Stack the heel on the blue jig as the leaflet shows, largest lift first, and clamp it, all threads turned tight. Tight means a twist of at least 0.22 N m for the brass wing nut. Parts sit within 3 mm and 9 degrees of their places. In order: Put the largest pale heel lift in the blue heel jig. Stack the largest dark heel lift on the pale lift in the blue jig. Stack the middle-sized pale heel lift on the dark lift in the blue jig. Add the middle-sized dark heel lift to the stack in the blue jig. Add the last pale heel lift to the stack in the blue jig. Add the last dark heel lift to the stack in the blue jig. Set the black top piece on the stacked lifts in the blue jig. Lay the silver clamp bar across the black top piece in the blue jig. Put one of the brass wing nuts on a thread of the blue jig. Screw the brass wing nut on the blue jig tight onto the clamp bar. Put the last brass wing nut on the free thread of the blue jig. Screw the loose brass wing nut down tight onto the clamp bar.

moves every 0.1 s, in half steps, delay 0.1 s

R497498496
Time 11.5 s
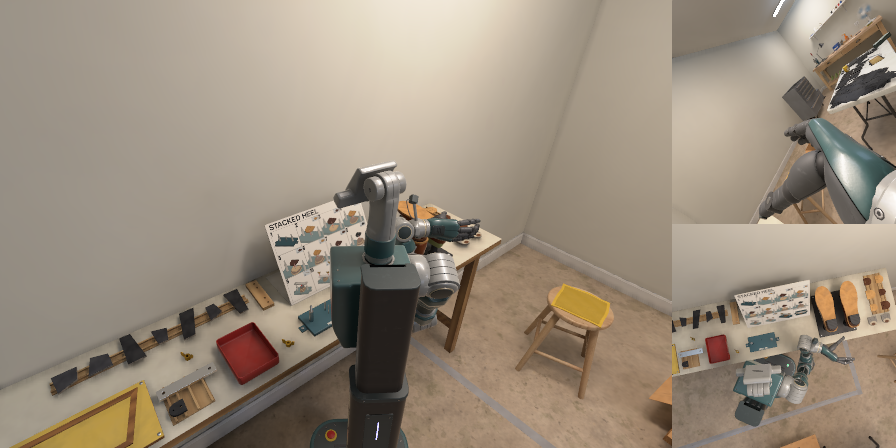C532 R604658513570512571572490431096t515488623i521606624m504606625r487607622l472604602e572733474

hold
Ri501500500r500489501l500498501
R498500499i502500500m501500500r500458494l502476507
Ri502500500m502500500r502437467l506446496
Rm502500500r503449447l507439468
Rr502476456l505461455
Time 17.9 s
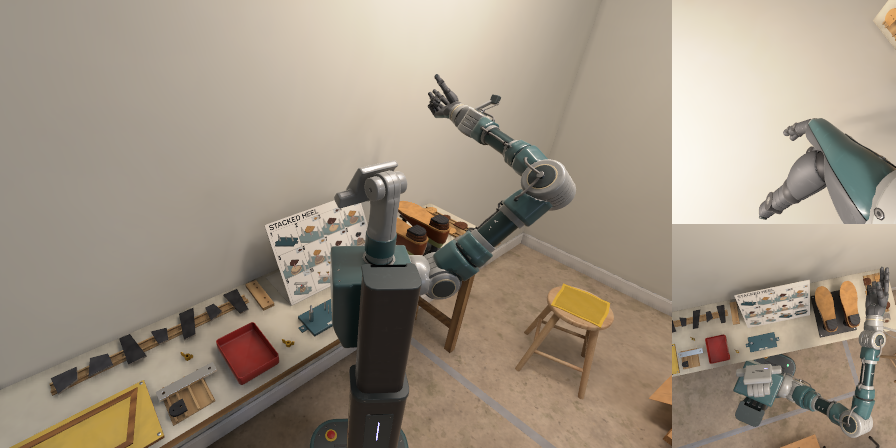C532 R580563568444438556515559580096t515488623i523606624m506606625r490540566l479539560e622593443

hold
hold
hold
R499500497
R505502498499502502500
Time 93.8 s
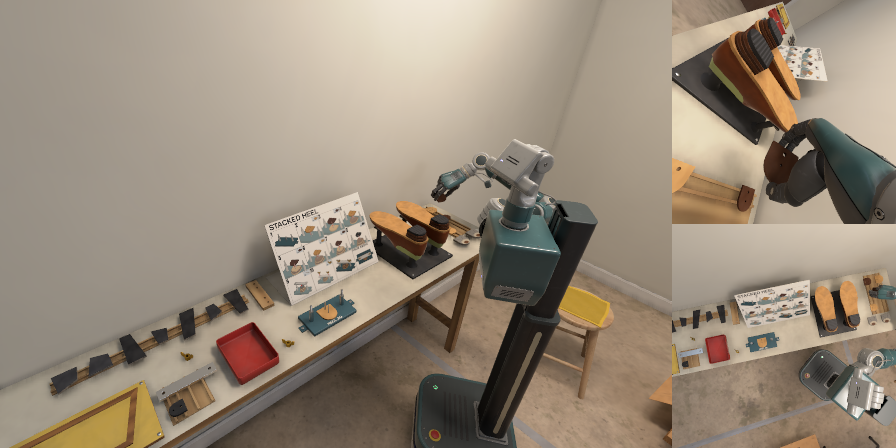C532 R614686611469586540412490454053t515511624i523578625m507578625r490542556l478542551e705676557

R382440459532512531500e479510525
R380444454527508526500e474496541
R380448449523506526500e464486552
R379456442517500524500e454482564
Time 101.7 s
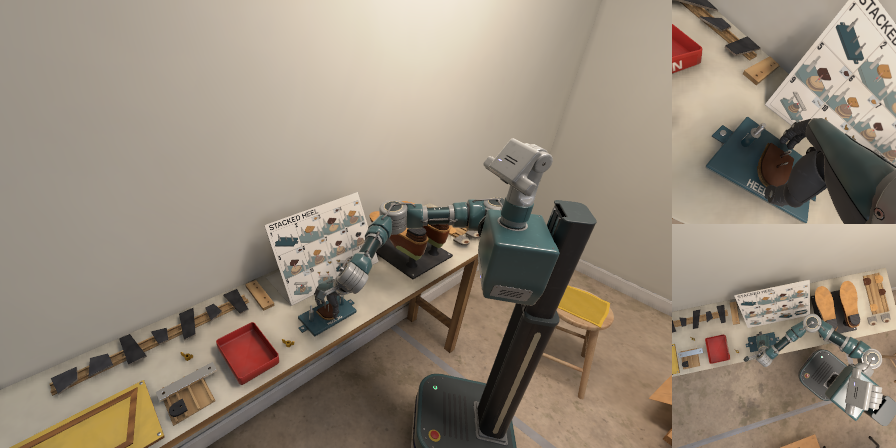C532 R492722473500600500438500579065t515507624i524586625m506587626r490541564l478540557e550664524

R509392528507490508500l500500501e502438538
R515386552514480513500e512426563
R522398579519470520500r500500501l501500501e526428594
R528422600522464528500e542442620
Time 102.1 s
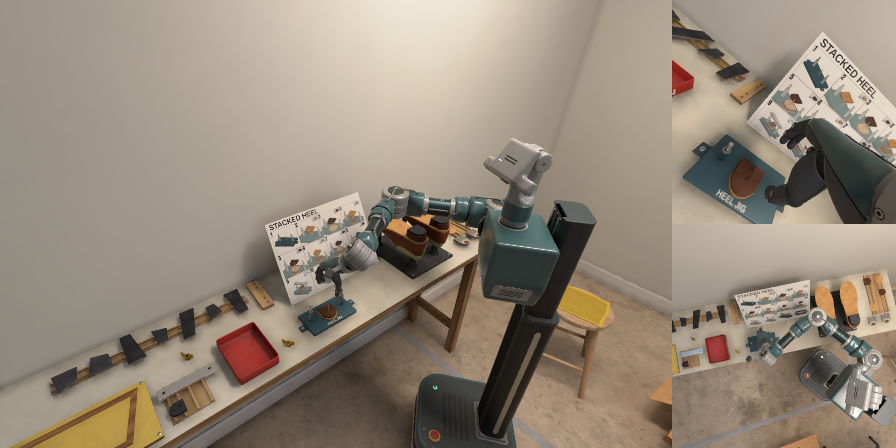C532 R494701481493600506431491572065t515507624i524586625m506587626r490540566l478540559e551653532

R531440612522460533500e560456635
R531452617520458536500e578466642
R535456617519458538500e599478645
R539458618518458537500e623488645
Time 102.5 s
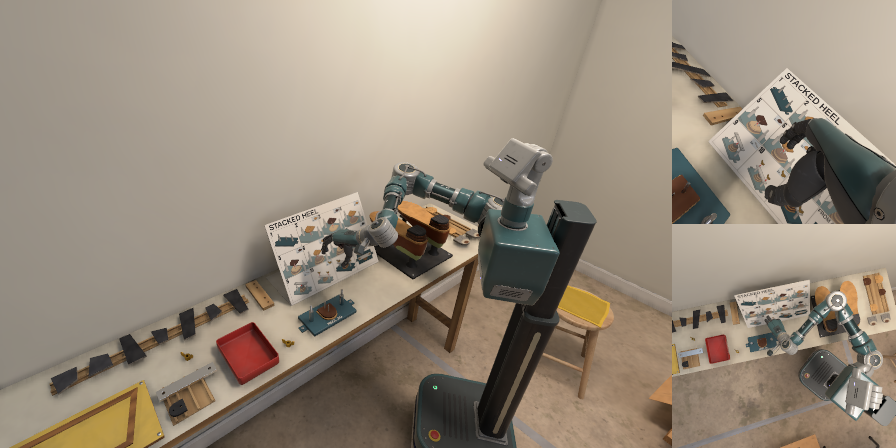C532 R499689504466593515420463548065t515507624i524586625m506587626r490541566l479540559e563643558

R543460618516462536500e644506640
R549462621514464536500e668520627
R555466622513468533500e689534610
R558468623511472532500e706542588
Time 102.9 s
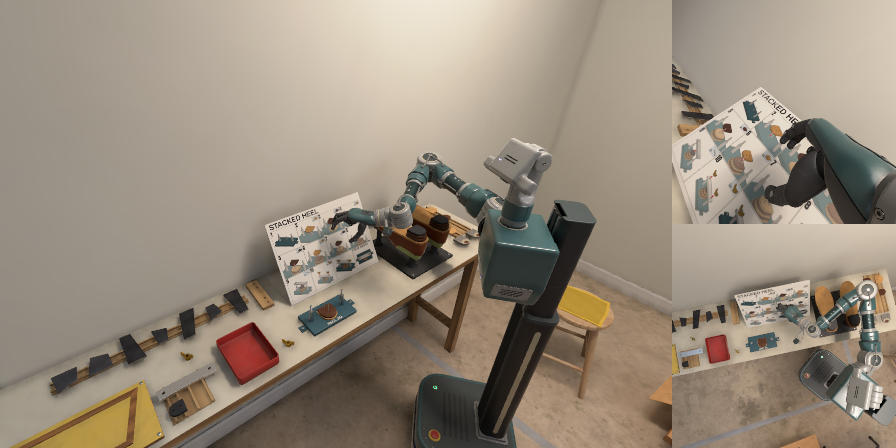C532 R507680528440579513423439521065t515507624i524586625m506587626r490541566l479540559e591643585

R564470621512478530500
R569474620511482528500
R574480618511486523500
R578484619512490521500
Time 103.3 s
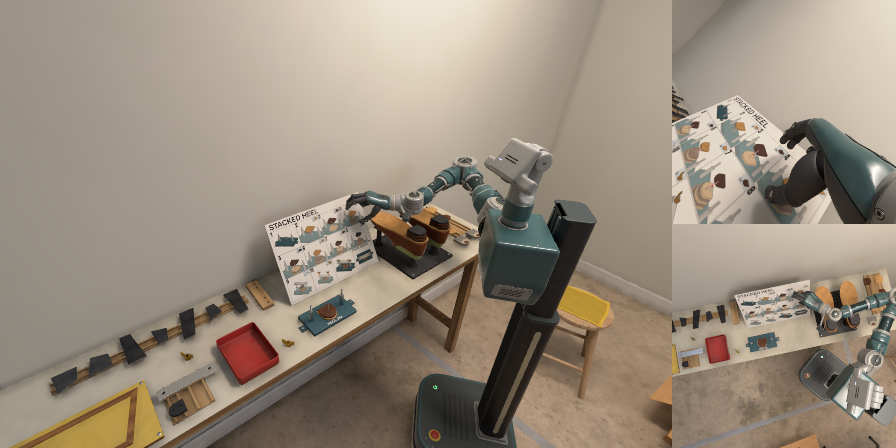C532 R520674552424565509435424504065t515507624i524586625m506587626r490541566l479540559e632652598

R582490617512492517500
R585494614511492510500e655544450
R589502611510492503500
R590508608509492500500
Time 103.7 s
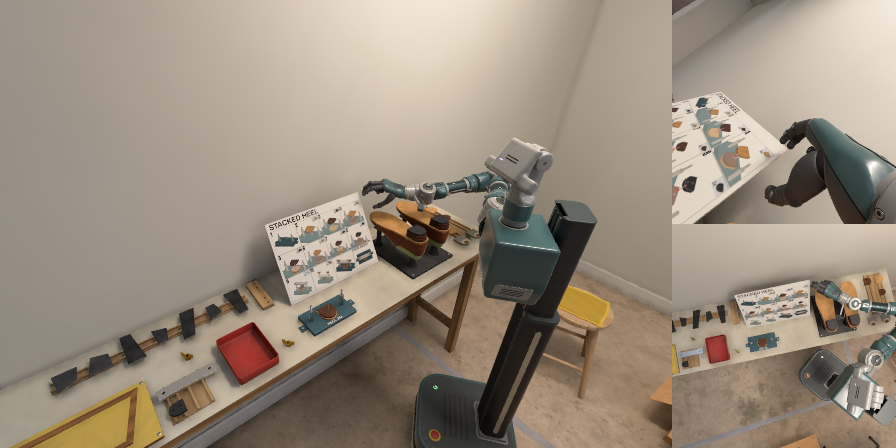C532 R539672579418556510443418493065t515507624i524586625m506587626r490541566l479540559e673663588

R592516604510494494500
R593520602510496489500
R593524598510496485500
R594530596508494479500e539512465
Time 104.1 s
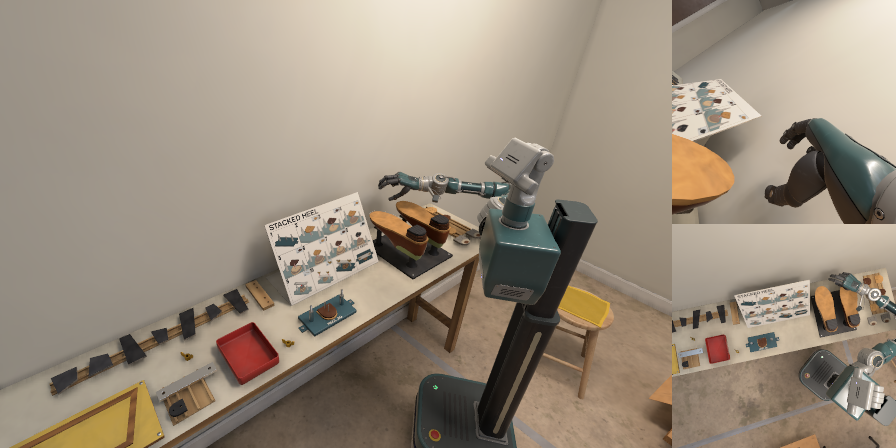C532 R555676598421560511439422486065t515507624i524586625m506587626r490541566l479540559e685670579

R596534592506490474500
R595538590505488471500
R594542587502486468500
R593544584502484463500e487470518
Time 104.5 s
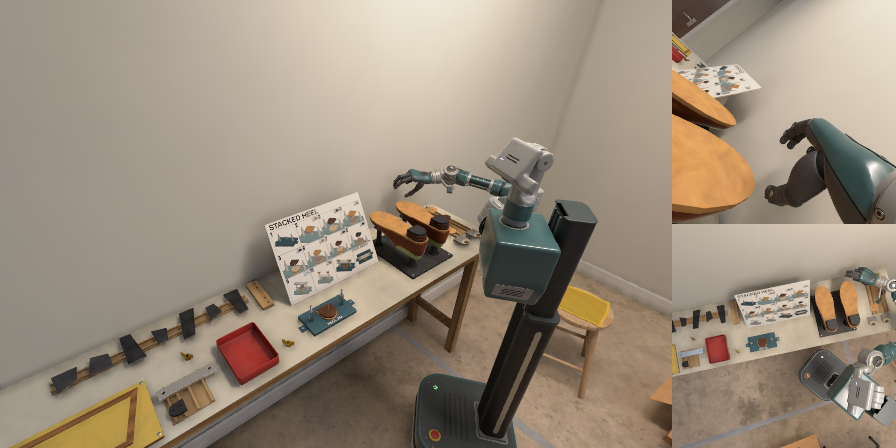C532 R575684617431572509428434479065t515507624i524586625m506587626r490541566l479540559e692670574

R592546582500480458500e473468529
R591550579499480455500e460468538
R590552576500478453500
R589554574502478450500
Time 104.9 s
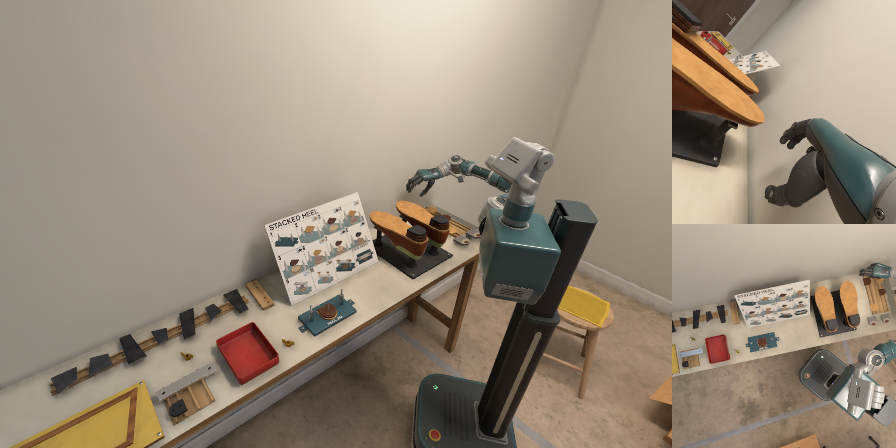C532 R595694633454589501416456469065t515507624i524586625m506587626r490541566l479540559e688664578

R586556570504478451500
R583560567505478452500
R575564560507480457500
R563568550507482463500
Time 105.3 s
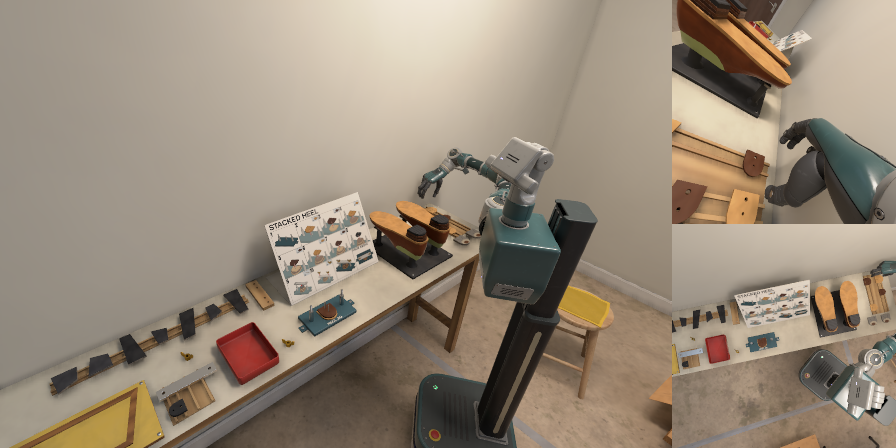C532 R614706648484599498412485455065t515507624i524586625m506587626r490541566l479540559e676657587

R544566532504488473500
R524554516503492484500
R509534504
hold
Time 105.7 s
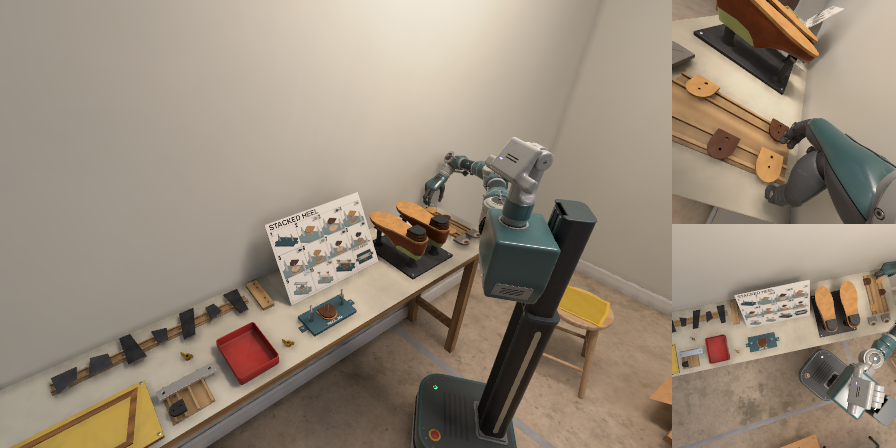C532 R623719654500600499414499449065t515507624i524586625m506587626r490541566l479540559e663656593

hold
hold
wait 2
R499498493
R498498490
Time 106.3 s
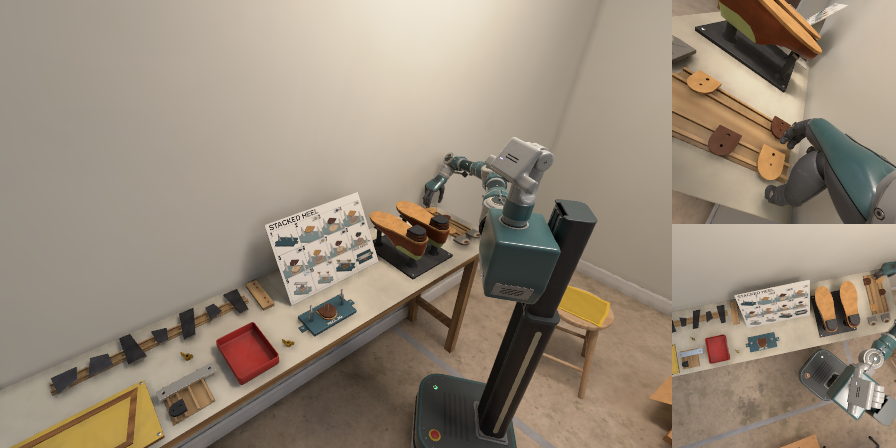C532 R623720654500600500414500448065t515507624i524586625m506587626r490541566l479540559e662656593

R498498490
hold
hold
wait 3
R497508492500490500500e481516507
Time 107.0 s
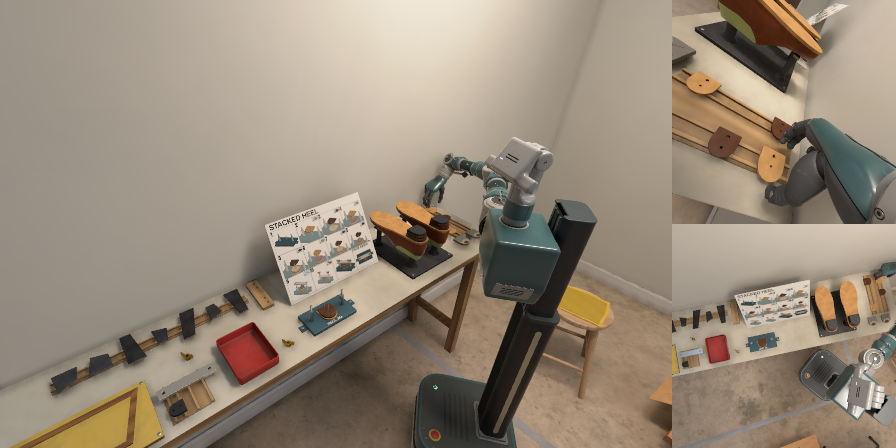C532 R623720654500600500414500449065t515507624i524586625m506587626r490541566l479540559e663656593

R494520488500480500500
R494522490500480500500
R497516492500488500500
R501520494
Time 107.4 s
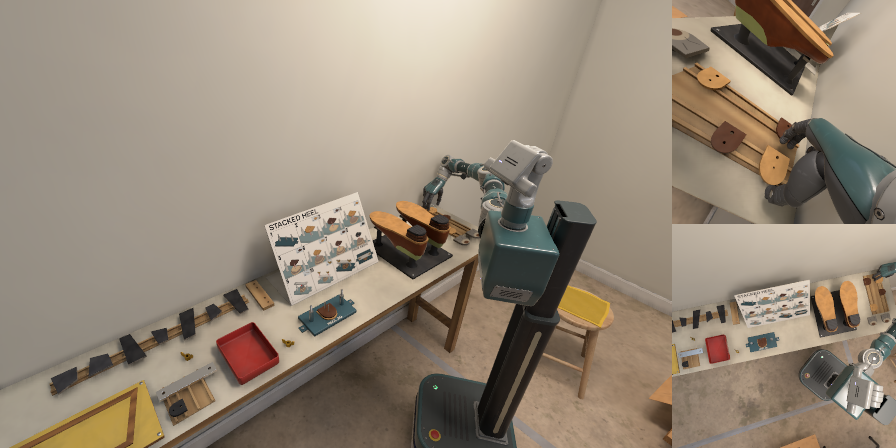C532 R622724653500600500420500440065t515507624i524586625m506587626r490541566l479540559e660658594

R501524494
R500520496
R500512496
R501504494
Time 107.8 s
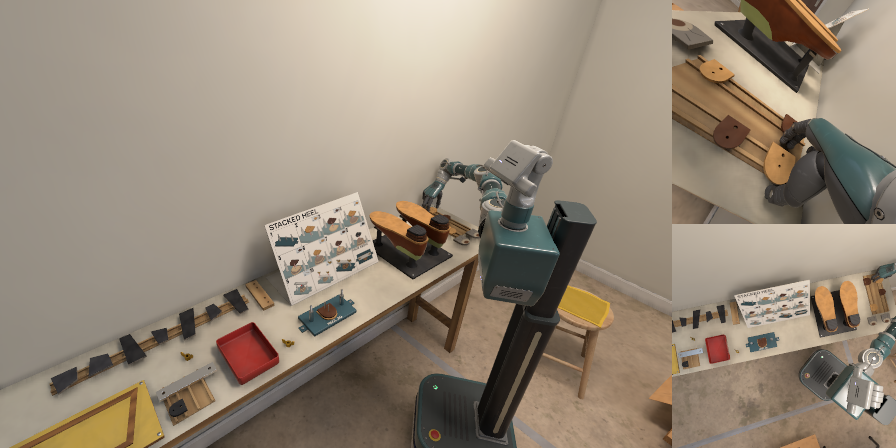C532 R622728653500600500421500439065t515507624i524586625m506587626r490541566l479540559e657658595

hold
hold
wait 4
R502496492
hold
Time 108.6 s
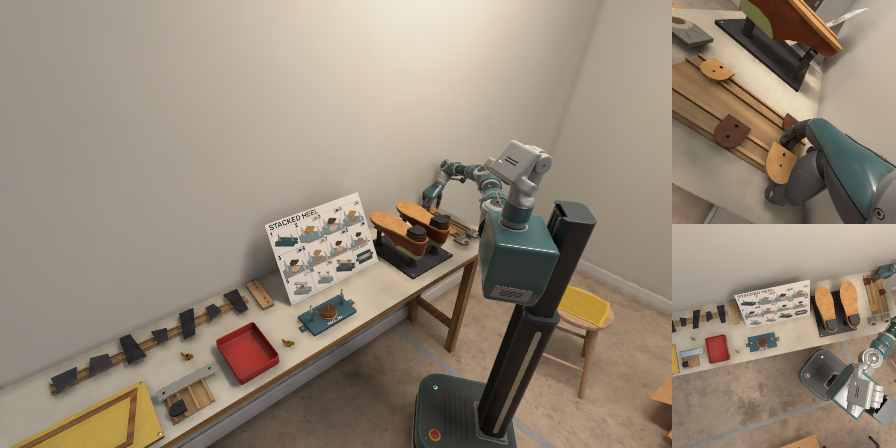C532 R622729653500600500421500439065t515507624i524586625m506587626r490541566l479540559e657659595

hold
hold
Rt500503500i500497500m500497500
Rt500505500i500494500m500495500
Rm500495500
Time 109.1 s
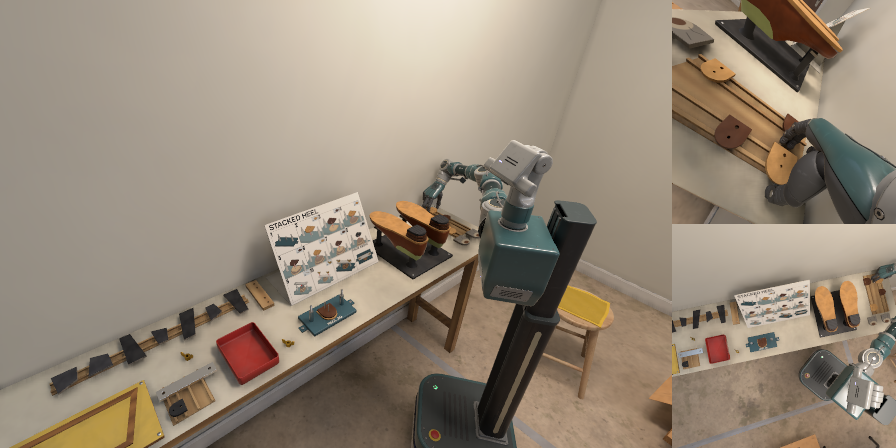C532 R622729653500600500421500439062t515508624i524585625m506585626r490541566l479540559e657658595

Rt500504500i500495500m500495500
Rt500504500i500495500m500495500
Rt500504500i500495500m500495500
Rt500499500i499500500m500494500
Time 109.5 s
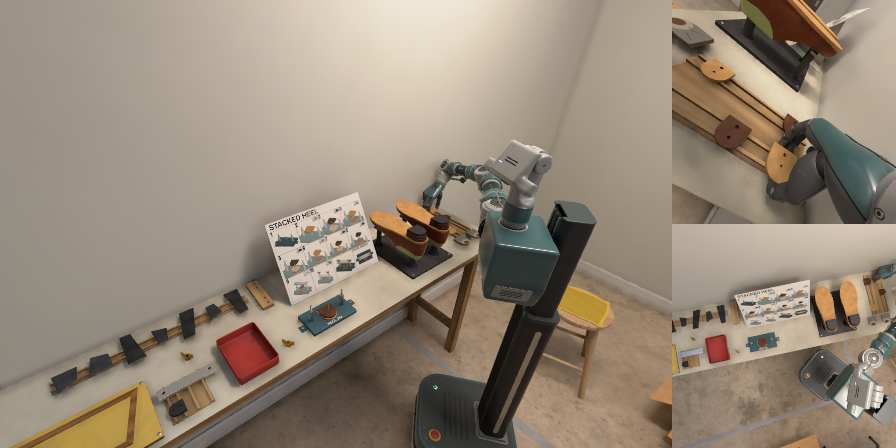C532 R622729653500600500421500439052t515512625i524579625m506579626r490541566l479540559e657658595

Rt500503500i500499500m500499499
Rt500508499i500498500m500498499r500500498l500500499
Rt500514499i500495500m500497499r500500497l500500497
R500494496m500495499
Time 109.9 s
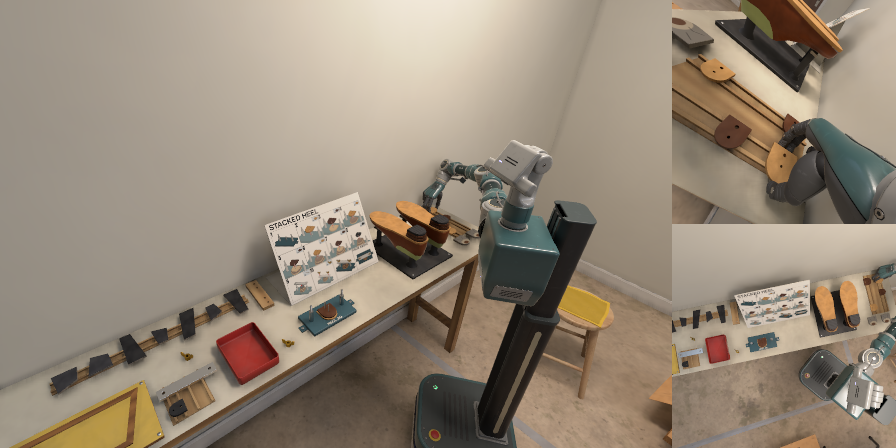C532 R622729653500600500421500439051t515513624i524578625m506578625r490541565l479540559e657658595

R500482496t501512499i499493499m500493499r500500497
R497462492i499492499m500492498r500500497l501501498
R490430484498504508500l501501498
R477404474495508515500r500500497l501501498
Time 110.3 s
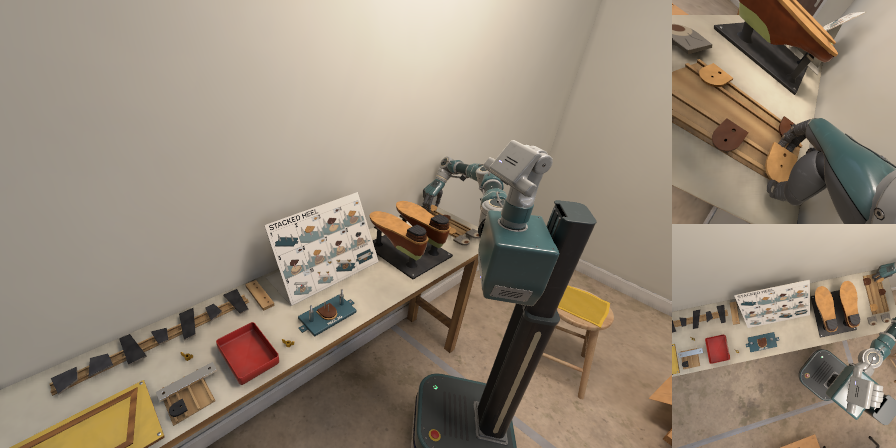C532 R621724652500600500421500439049t515513624i524578625m506578625r490540562l479540555e659658594

R458396458492514527500i500494499m500494499l500500498
R439406442488518539500r500501497l500500498
R425424431487524549500e576524461
R418438425488526557500r500501498l500501498e576538457
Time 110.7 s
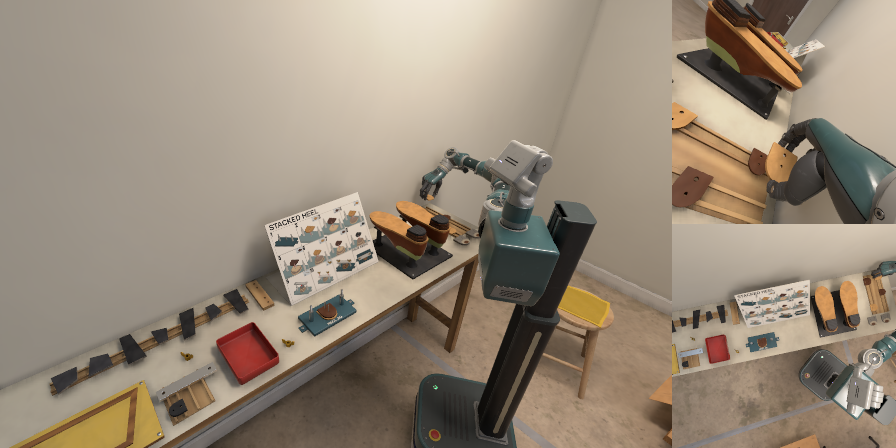C532 R611704644479598496417480448049t515513624i524577625m506578625r490541559l479541553e672657589

R414448421489528559500e575544450
R412452420492528558500r500501498e564548451
R409456417494528555500e551556454
R406452415496526551500e535562459
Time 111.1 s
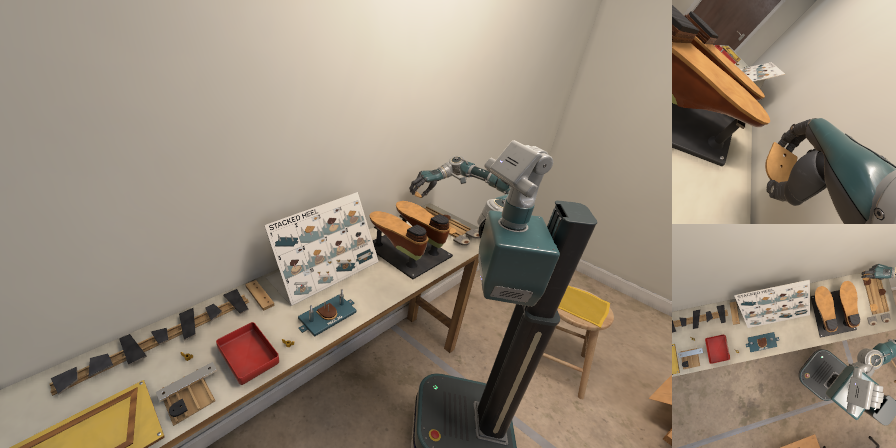C532 R593693629443582498424446465049t515513625i524577625m506578625r490542557l478542551e687665579

R404456410494524546500
R401456406494520541500
R399458405493518534500
R400458403490516526500
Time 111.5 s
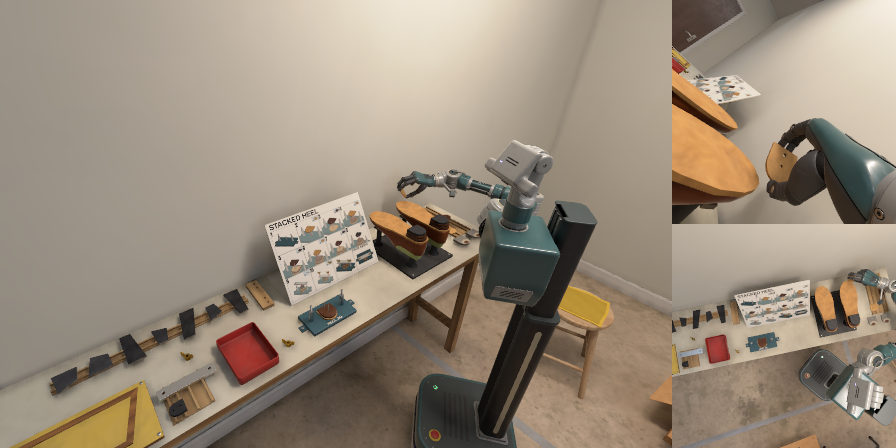C532 R573683612421561506439424478049t515513625i524577625m506578625r490542556l478542551e693675572

R401458402485512517500
R402460400482506509500
R403466398480504504500
R403470396480504499500
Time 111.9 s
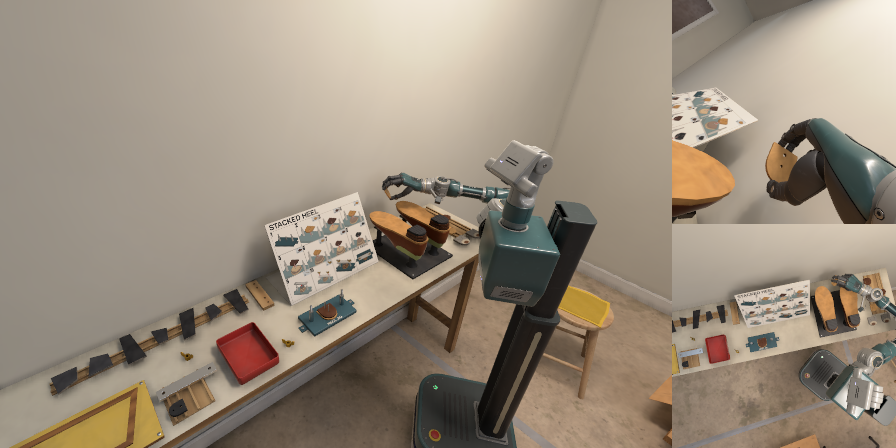C532 R553674592416553505446416490049t515513624i524577625m506578625r490542556l478542551e687676577

R405476392479504497500
R407480389481506493500e389440565
R410488388482508491500
R411494384483510490500
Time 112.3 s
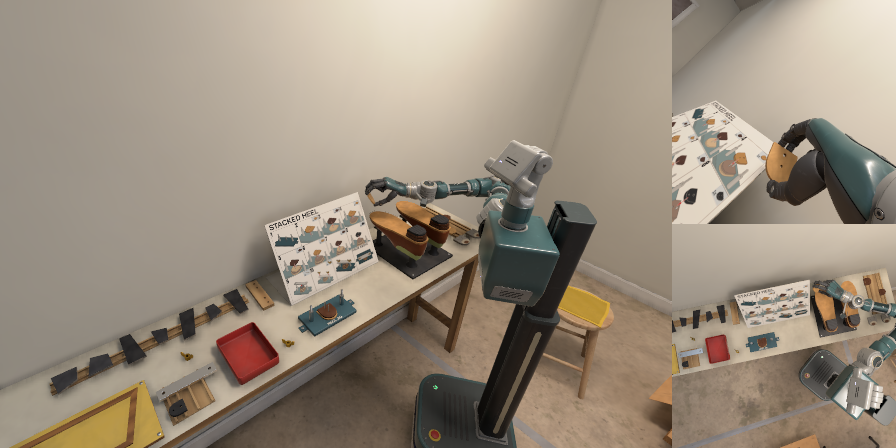C532 R531670568418557500443418506049t515513625i524577625m506578625r490542556l478542551e662663593

R414502383485510486500
R416508380486512482500
R421516378488516479500e303422490
R427520374489520477500e295422460
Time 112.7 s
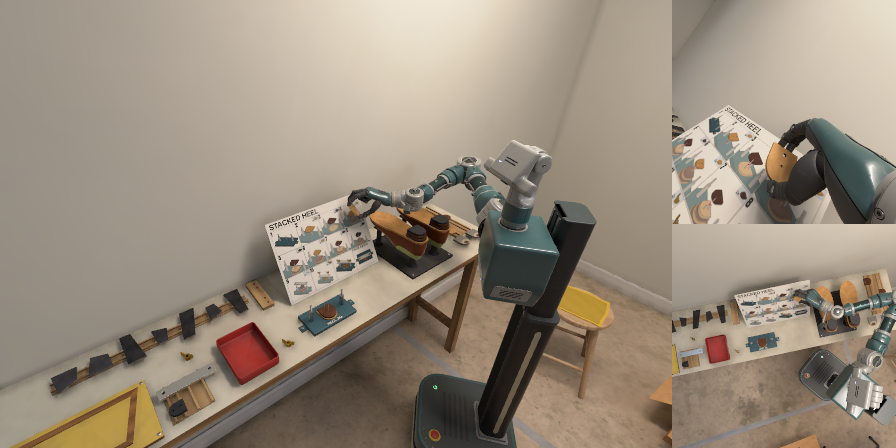C532 R516671548424565499436425518049t515513624i524577625m506578625r490542556l478542551e636651598

R435526371491522473500e300424431
R442530370492526470500e306438400
R451534370493530463500e324452382
R458540371492534461500e341468364
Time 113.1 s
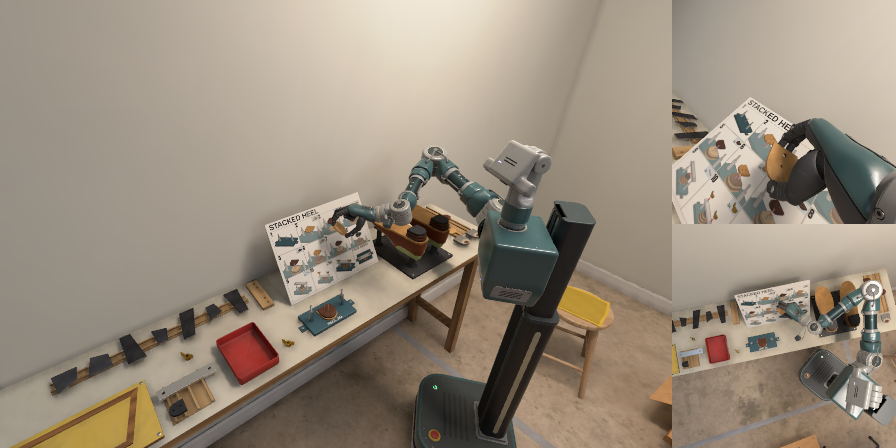C532 R503678523438579505427441534049t515513624i524577625m506578625r490542556l478542551e595636586

R466544373491536458500e362488357
R472548373490536455500e383506351
R475550375488538455500e404522354
R478552379485538457500e422538358
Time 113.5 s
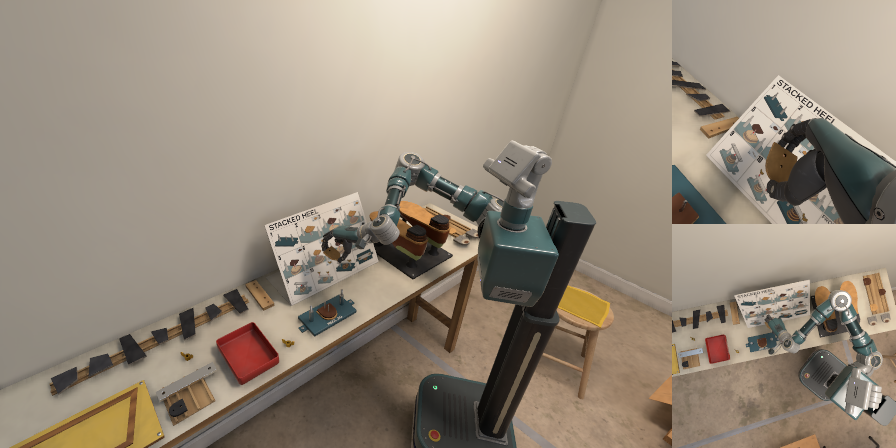C532 R496688499467594510424467556049t515513624i524577625m506578625r490542556l478542551e566633558

R480560389483534461500e440550371
R484570404483530465500e455560385
R488582428485524475500e470572415
R493586450488516483500e479588441
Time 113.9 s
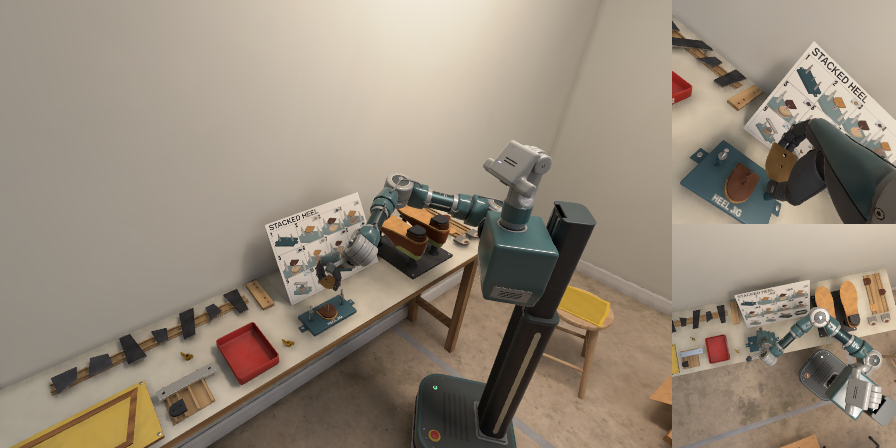C532 R493703475497600503436496577049t515513625i524577625m506578625r490542556l478542551e551646527

R496572476493508492500e489580472
R500550491
R501524498e499534497
hold
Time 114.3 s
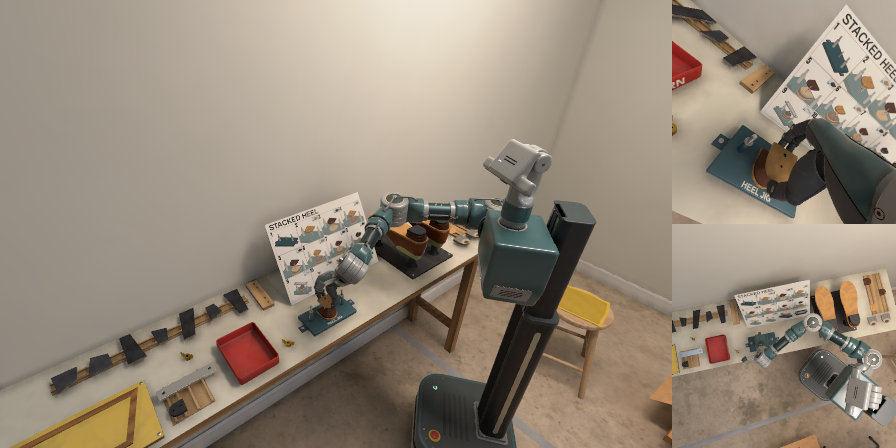C532 R492714472501600500439501579049t515513624i524577625m506578625r490542556l478542551e550656524

hold
hold
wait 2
R502500501
R503500504
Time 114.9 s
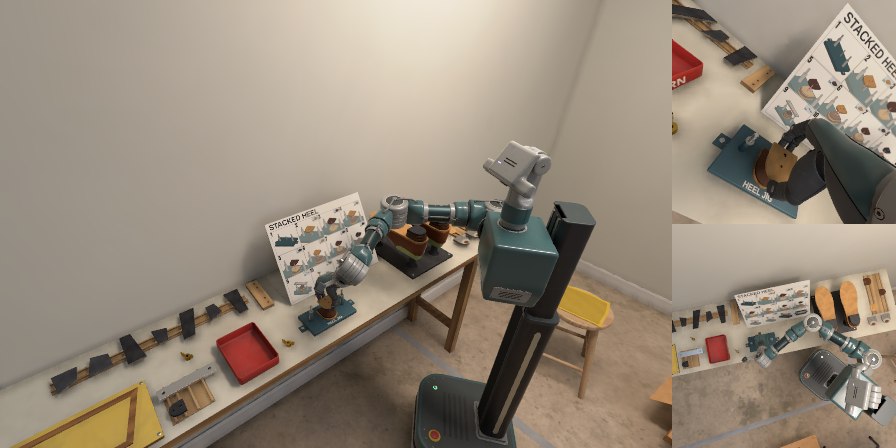C532 R492715472500600500439500579049t515513625i524577625m506578625r490542556l478542551e550658524

R502502505
hold
R502500501
hold
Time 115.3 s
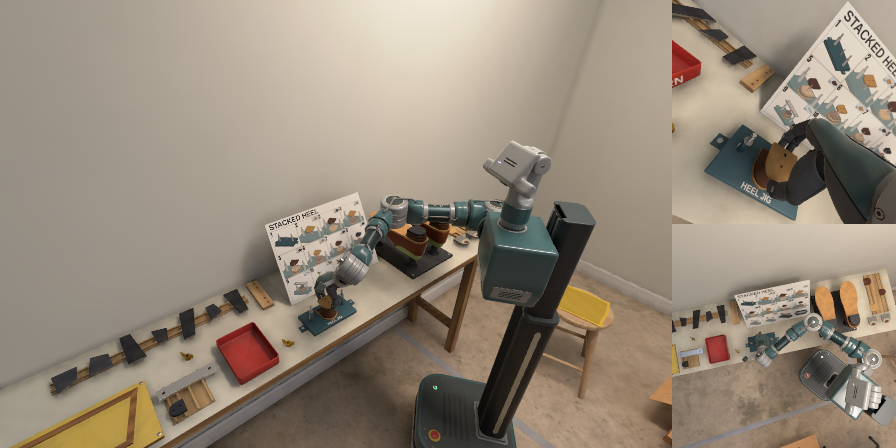C532 R492715473500600499438500579049t515513625i524577625m506578625r490542556l478542551e550658525

hold
hold
Rt502513498i499493499r499501499
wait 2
R502506501500506500500
R501512503500508500500
